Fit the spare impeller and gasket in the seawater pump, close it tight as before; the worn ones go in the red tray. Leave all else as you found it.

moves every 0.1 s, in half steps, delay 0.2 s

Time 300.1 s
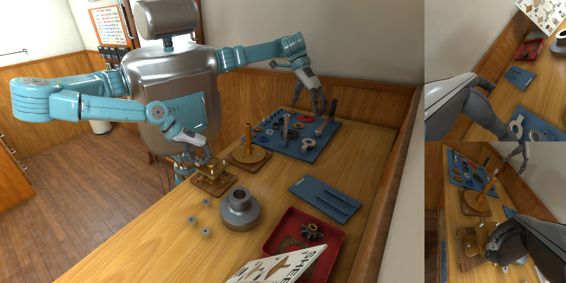C533 R478617400499600500599501487015t515530624i524560625m506561626e392544374 L577589431500600500456500590096t515512623i524394624m506394625e582554523

R501500497500610500500m500483492
R501500497500612500500
R499500498500612500500
R497502499498612501500t506530487e616506523
R497502499498612501500e609478534
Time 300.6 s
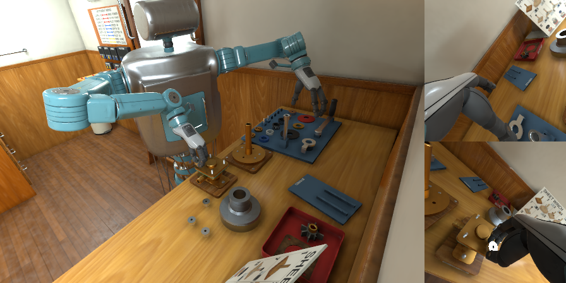C533 R479617400500600501546501411015t512530624i525559625m508562625e415550373 L577589431500600500456500590096t515512623i524394624m506394625e582554523

R498500501498610501500e595450541
R498500501500610500500e579450545
R498502501500610500500e563460542
R496500501500612500500t507530487
R496500501500612500500e525518510
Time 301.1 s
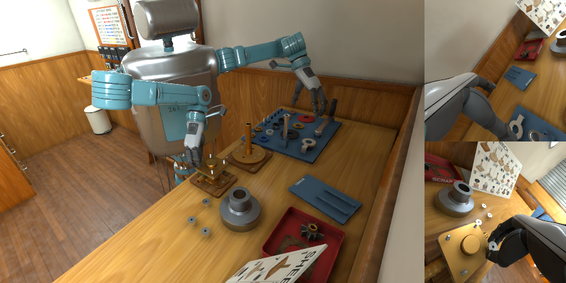C533 R478617400500600500457501410015t513530624i525559625m508562625e435543381 L577589431500600500456500590096t515512623i524394624m506394625e582554523

R498500501502610499500
R499500503500608500500
R499500503500610500500
R499500503500610500500
R499500503502610499500e468512479
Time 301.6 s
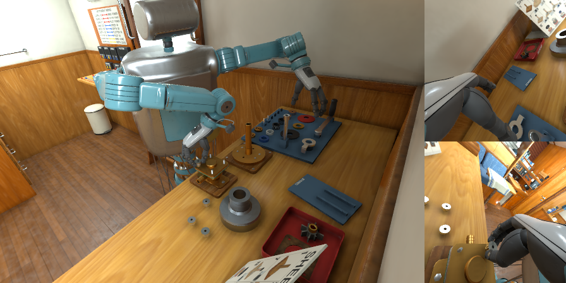C533 R478617400500600500401500490016t515530624i525560625m508562625e441545384 L577589431500600500456500590096t515512623i524394624m506394625e582554523

R499500503502610499500
R501500502500608500500e443516471
R501500502500608500500
R501500502500610500500
R501500502500606500500
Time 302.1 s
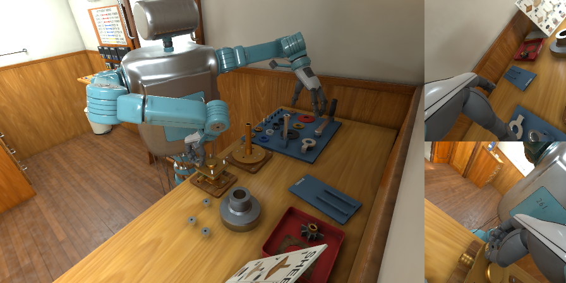C533 R478617400501600500447500585016t516530624i525560625m508561625e427550377 L577589431500600500456500590096t515512623i524394624m506394625e582554523

R501500502500582500500t506531487i496485494
R500500500502556499500
R500500500502528499500
hold
hold
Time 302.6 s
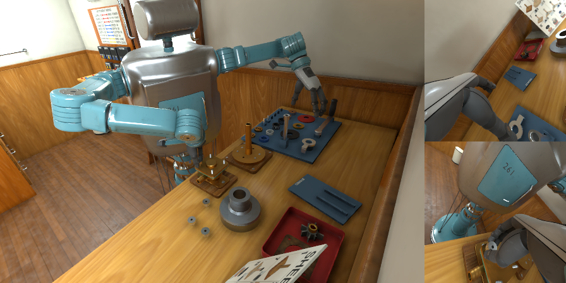C533 R478617400501600500509500600016t517530624i524560625m508561625e413550373 L577589431500600500456500590096t515512623i524394624m506394625e582554523

R500500500498500501500t503524491i498489496m498488495
Rt501509498i499496499m499496499
R500500500500500500500t500499500i500501500m501500500
Rt500499500i500501500m501501500
Rt500499500i500502500m501502500
